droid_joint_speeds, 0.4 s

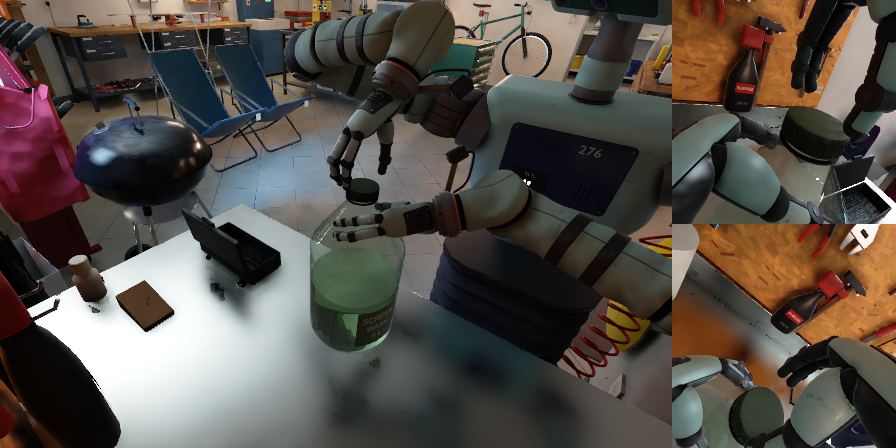R joints 92 79 -50 133 128 -127 133, 397 -214 322, 0 0 -100, 96 -27 0, 60, tips 11 1 104, 18 74 106, 4 73 106. L joints 82 23 -69 111 40 -57 150, 392 -213 244, -15 -88 -45, -98 18 -1, 81, tips 17 6 105, 21 -84 106, 6 -92 104. Torso joints 281. Camera 785 24 544, -67 -49 -56, -61 79 4

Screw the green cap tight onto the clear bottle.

[-0.61, 0.06, 0.68, 0.00, -0.19, 0.42, -1.09, 0.12, 0.000, 0.000, 0.000, 0.000, 0.003, 0.000, 0.000, 0.003, -0.001, -0.01, 0.00, 0.00, 0.00, -0.01, 0.01, 0.00, 0.17, -0.003, 0.016, 0.002, 0.000, -0.006, 0.000, 0.000, -0.006, -0.002, 0.002]
